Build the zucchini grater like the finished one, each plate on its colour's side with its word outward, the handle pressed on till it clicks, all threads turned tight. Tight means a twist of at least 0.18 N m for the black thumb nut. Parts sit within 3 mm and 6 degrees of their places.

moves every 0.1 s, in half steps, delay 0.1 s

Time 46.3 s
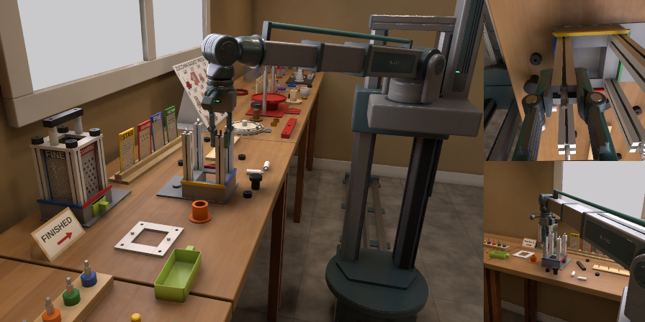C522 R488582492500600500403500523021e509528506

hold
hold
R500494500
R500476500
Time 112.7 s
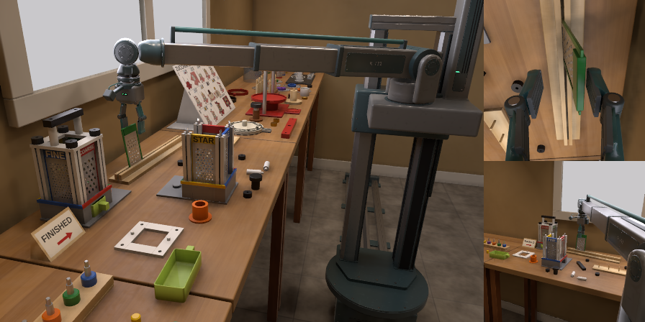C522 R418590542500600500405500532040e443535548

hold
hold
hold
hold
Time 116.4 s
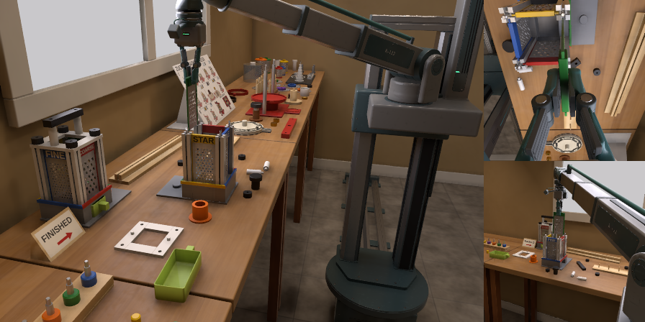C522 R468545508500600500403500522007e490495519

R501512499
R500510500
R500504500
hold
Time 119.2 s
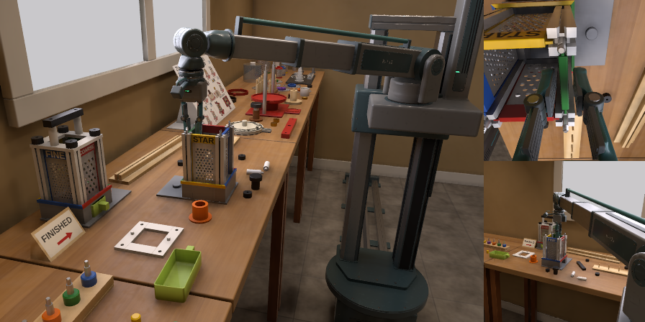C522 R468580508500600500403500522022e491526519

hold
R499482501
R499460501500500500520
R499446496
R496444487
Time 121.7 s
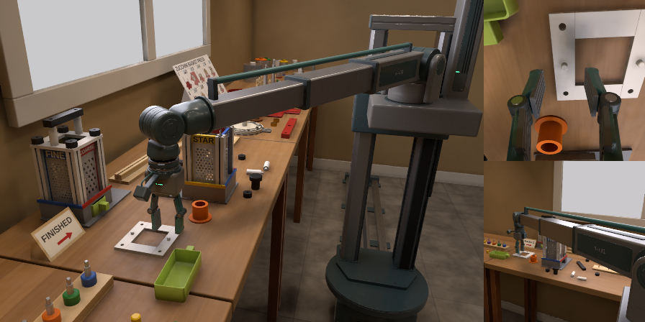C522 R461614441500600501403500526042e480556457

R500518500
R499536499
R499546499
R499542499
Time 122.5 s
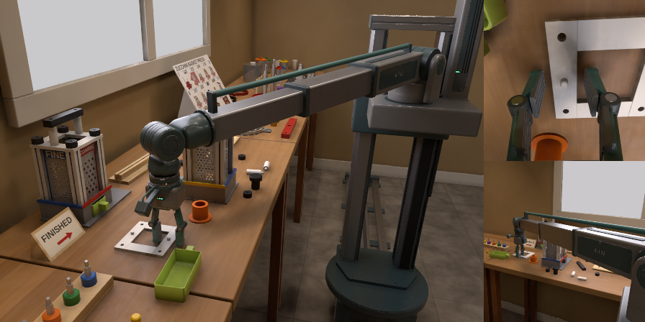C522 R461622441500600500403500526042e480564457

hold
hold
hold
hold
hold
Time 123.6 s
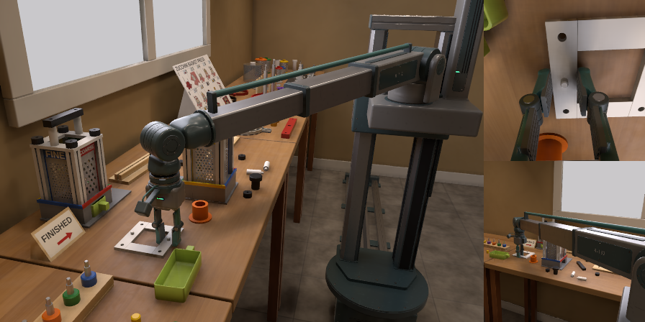C522 R461622441500600500403500526025e480564457

R513406520
R524382535
R534366548500498500500
R542362557
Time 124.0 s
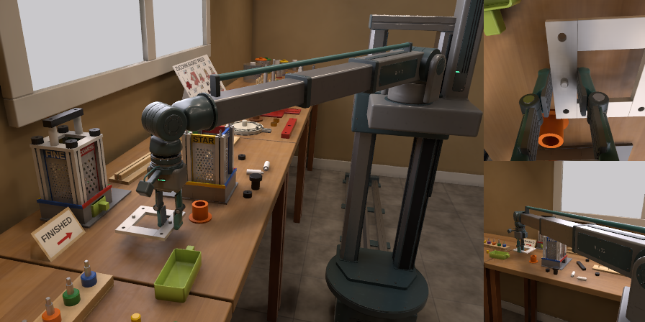C522 R463610444500600500403500526025e482552460

R546362564
R548364570500498500500
R550368577
R552374585500498500500
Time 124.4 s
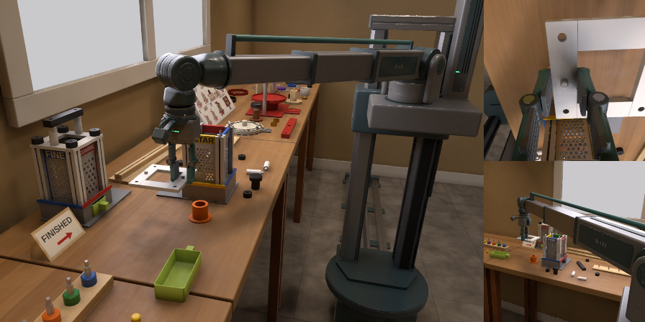C522 R470586454500600500403500525025e489531470

R553388598501498499500
R555404610
R556432625501498499500
R557460635
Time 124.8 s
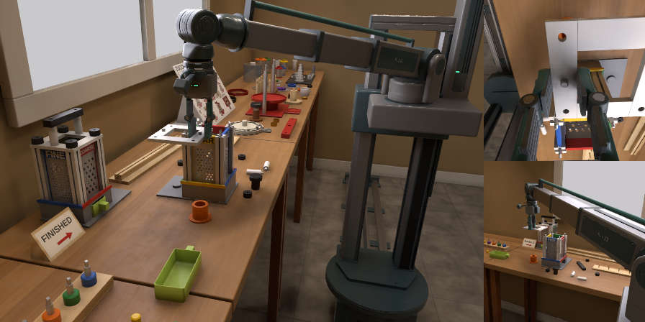C522 R479566470500600500403500524025e498514485

R550492636500498500500
R544514623
R533528603
R525532577
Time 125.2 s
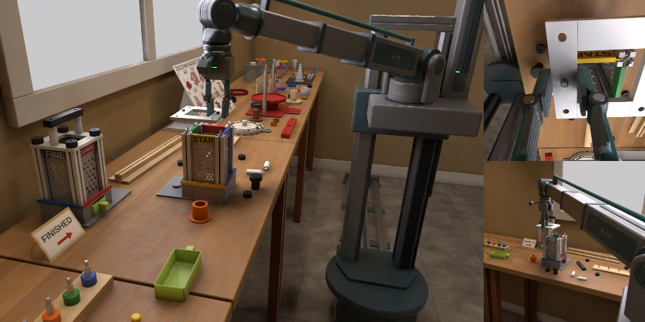C522 R487562492500600500403500523025e507511506

R514534547
R506534521
R501526507
hold
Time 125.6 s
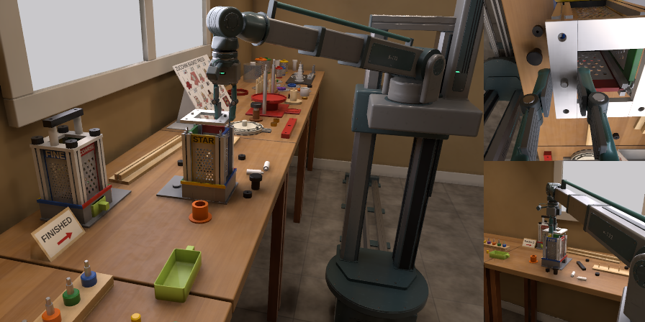C522 R490568503500600500403500523025e511516516

hold
hold
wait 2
R500504500
R501508499
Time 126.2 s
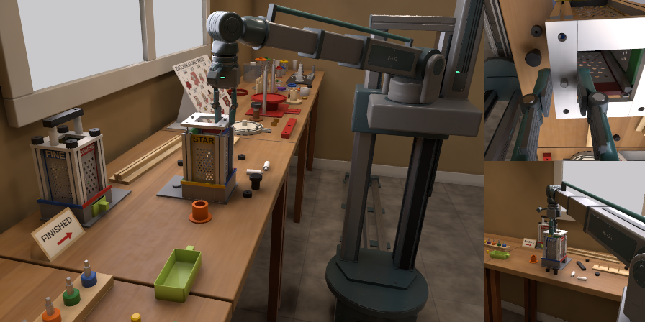C522 R490570503500600500403500523025e511517516

R501512499
R501514499
R500514500
R500514500
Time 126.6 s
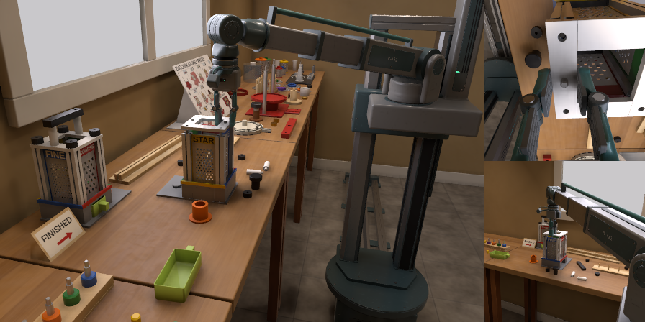C522 R491572503500600500403500523025e511519516

R500514500
R500512500
R500508500
hold
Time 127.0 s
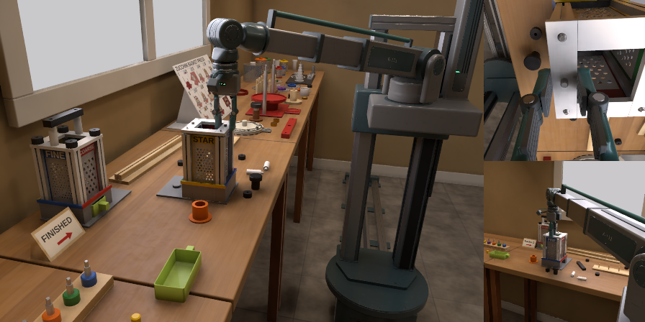C522 R491574503500600500403500523025e511521516

hold
R500500500
hold
hold
R500500500500500500513
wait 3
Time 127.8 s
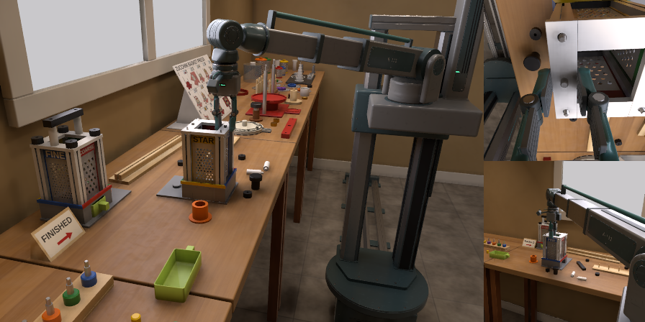C522 R491575503500600500403500523026e511522516

hold
hold
R500490500
R500470500
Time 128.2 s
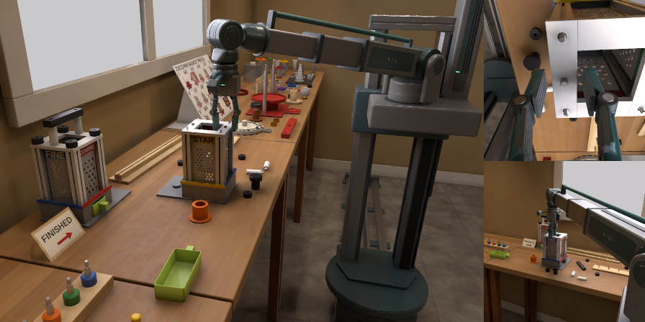C522 R491575503500600500403500523038e511521516

R511458498500496500504
R531458493500486500500
R561474487500474500500
R591494481500460500500
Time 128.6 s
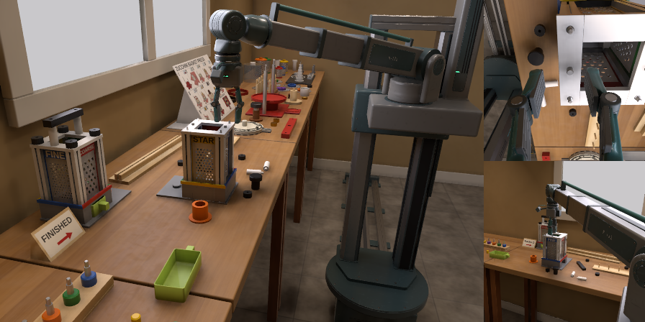C522 R493568502500600500402500519042e513517515

R603530478500454500500
R595570482500452500500
R570610487500458500500
R540638493500464500500
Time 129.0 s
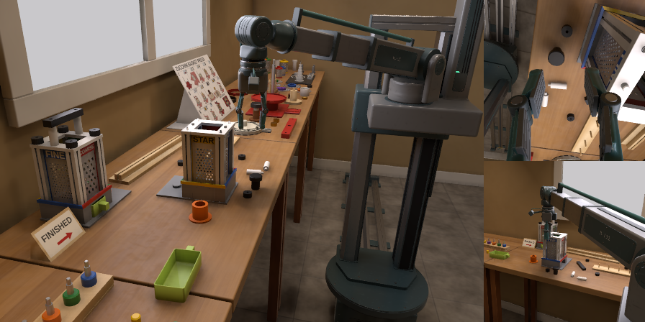C522 R509574499500600500400500493042e528520514

R510648499500472500500
R484644506500478500500
R468626510499484499500
R464602511
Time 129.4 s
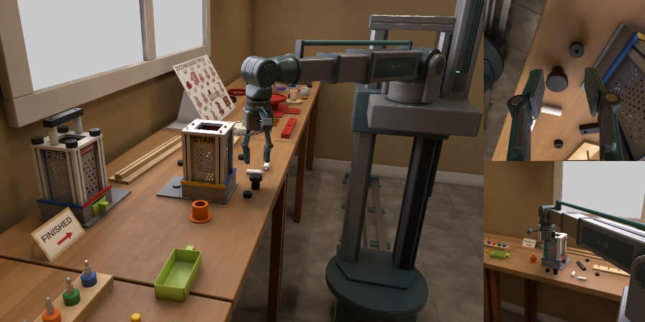C522 R511599499500600501403500476042e532540513

R471578507
R483558505500498500500
R491538503
R496520501
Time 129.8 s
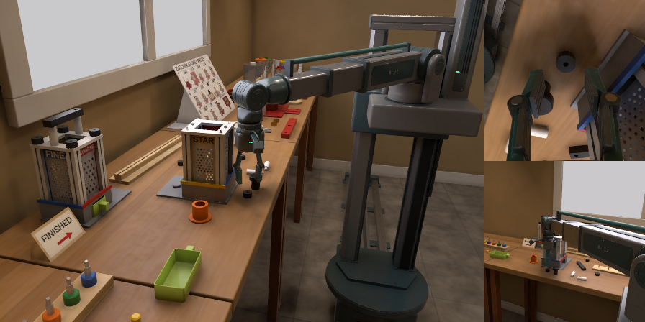C522 R506612500501600500404501473042e527553515

hold
R500502500
hold
hold
R500518500
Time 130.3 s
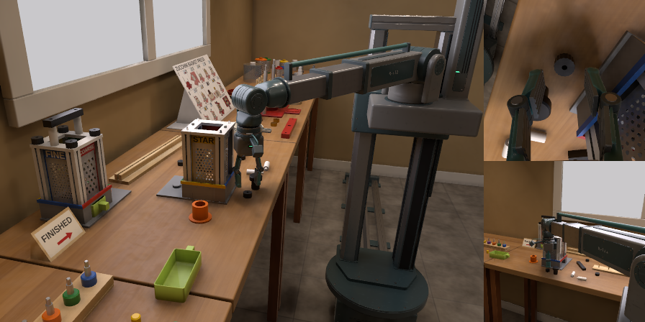C522 R506614500500600500404500473042e526555515

R500536500
R500548500
R500542500
R500526500
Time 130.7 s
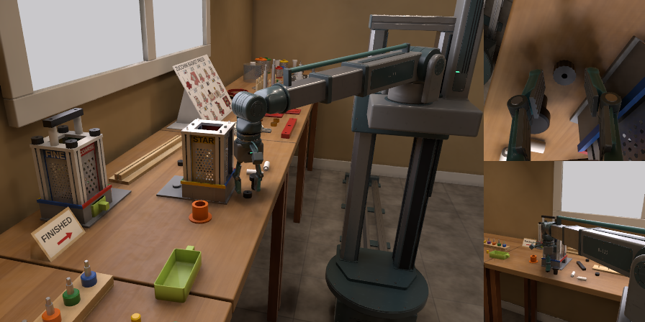C522 R506619500501600500404501473042e526559515

hold
R500504500
R500502500500500500476
hold
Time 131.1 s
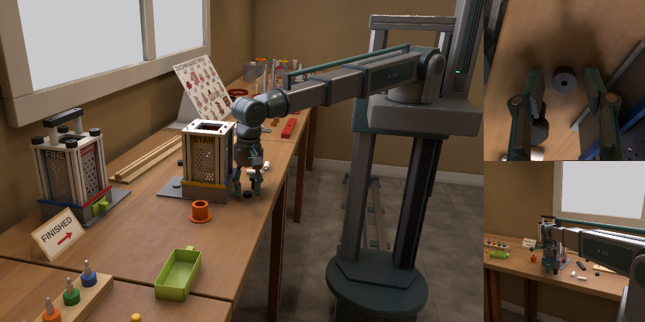C522 R506622500500600500404500473042e526562515

R500500500
hold
hold
hold
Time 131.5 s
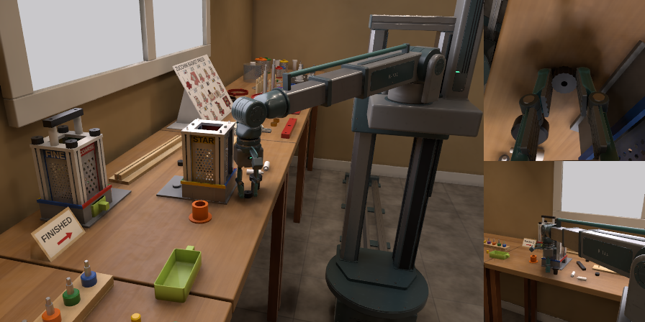C522 R506622500500600500404500473025e526563515

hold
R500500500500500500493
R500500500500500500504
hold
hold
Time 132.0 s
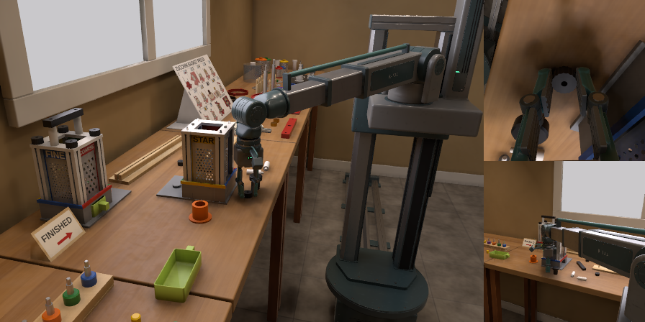C522 R506622500500600500404500473025e526562515

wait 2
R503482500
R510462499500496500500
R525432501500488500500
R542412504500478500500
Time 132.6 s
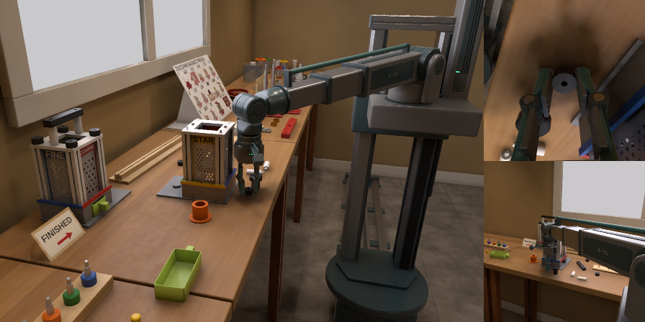C522 R507618500500600500404500472025e527560515

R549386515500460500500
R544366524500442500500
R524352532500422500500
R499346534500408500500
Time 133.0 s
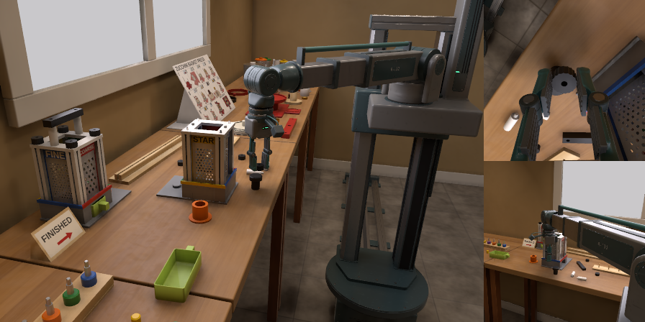C522 R514599503500600500414500450025e534545517

R468350536500398500500
R442360535500396500500
R420390534500400500500
R407422532500406500500
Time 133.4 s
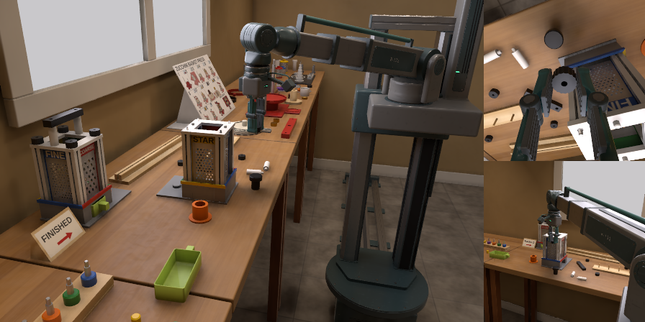C522 R509574509500600500455500411025e531524522

R410458529500422500500
R423482523500438500500
R450506514501460501500
R474520508
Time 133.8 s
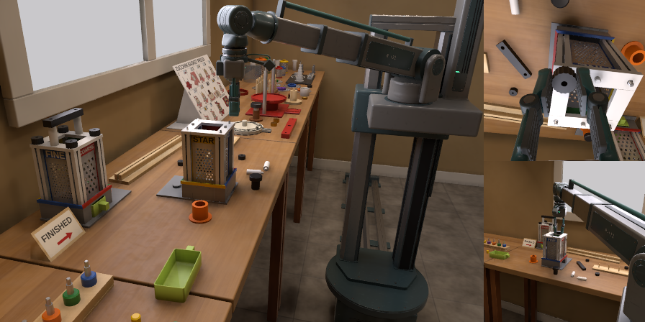C522 R495566513500600500498500400025e517515525

R491522503
hold
hold
hold
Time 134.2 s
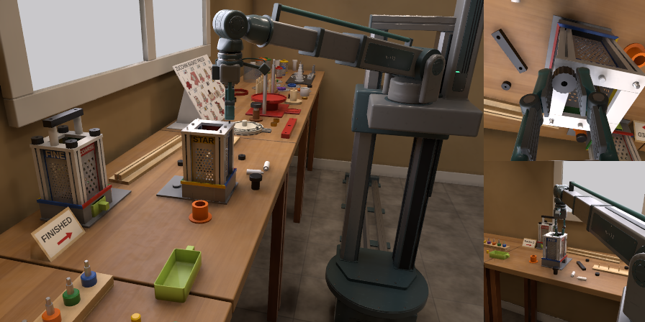C522 R493569514500600500504500400025e515517526

hold
R500502500
R500506500
R500508500
R500510500
R500510500
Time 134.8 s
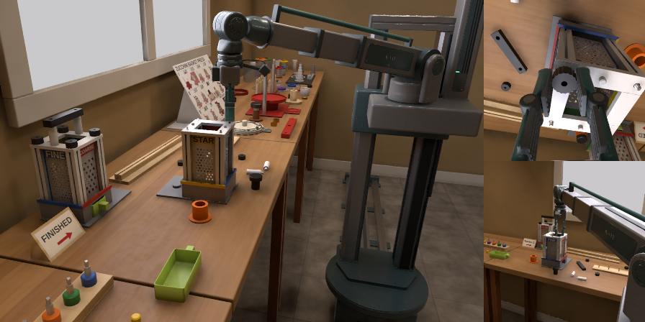C522 R493570514500600500503500400025e515518526

R500512500
hold
R500500500
hold
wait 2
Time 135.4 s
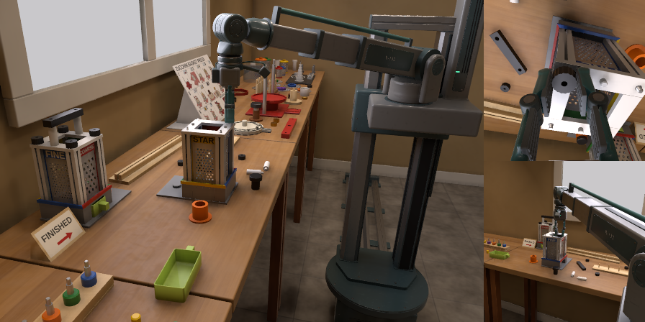C522 R493571514499600500503500400025e515519526

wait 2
R500500500500548500500
R500500500500596500500
R500500500500634500500
R500500500500646500500
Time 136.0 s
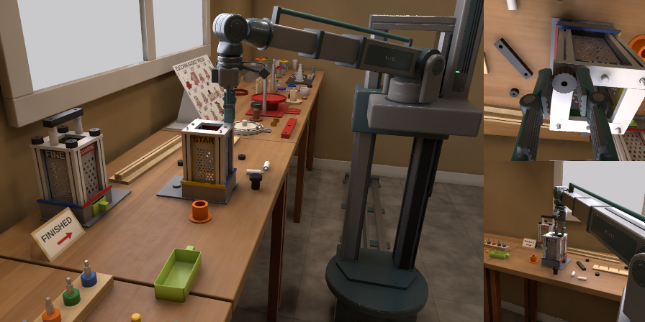C522 R493571514500600500482500402025e515519526

R500500500499648501500
R500500500499648501500
R500500500499648501500
R500500500499648501500
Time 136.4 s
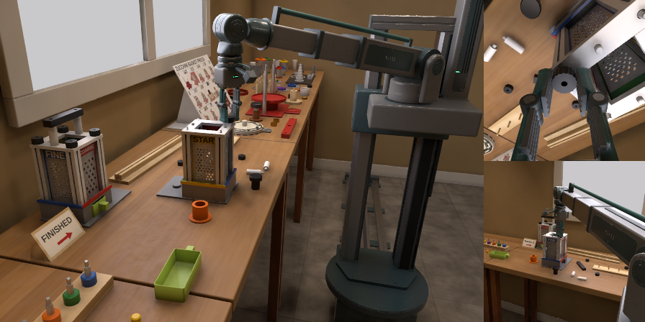C522 R493571514500600500414500449025e515519526

R500500500499650501500
R500500500499650501500
R500500500499650501500
R500500500499648501500
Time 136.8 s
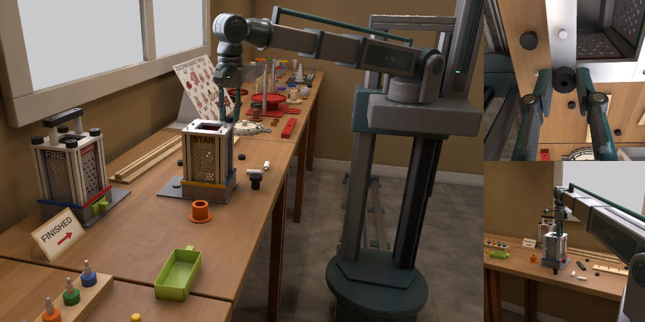C522 R493572514500600500405500532025e515519526

R500500500499648501500
R500500500500648500500
R500500500500650500500
R500500500500650500500
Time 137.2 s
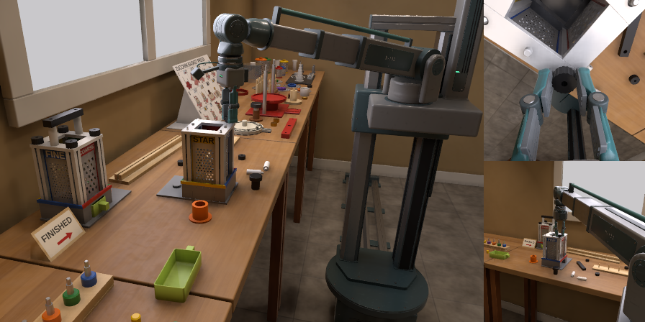C522 R493572514499600500463500593025e515519526

R500500500500650500500
R500500500499650499500
R500500500497650500500
R500500500499648501500
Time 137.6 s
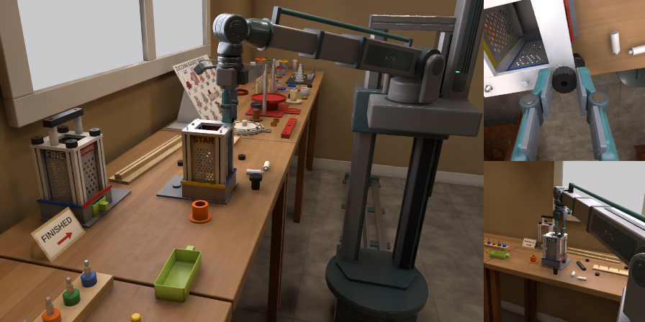C522 R493572514500600500547500588025e515519526

R500500500499648501500
R500500500499648501500
R500500500499650501500
R500500500499650501500
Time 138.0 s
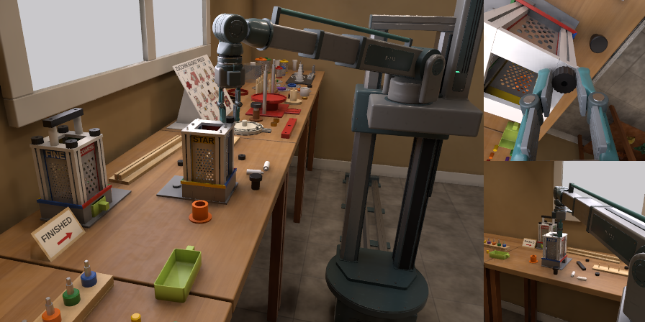C522 R493572514500600500598500521025e515519526

R500500500499650501500
R500500500500640500510
R500500500500598500508
R500500500500540500500
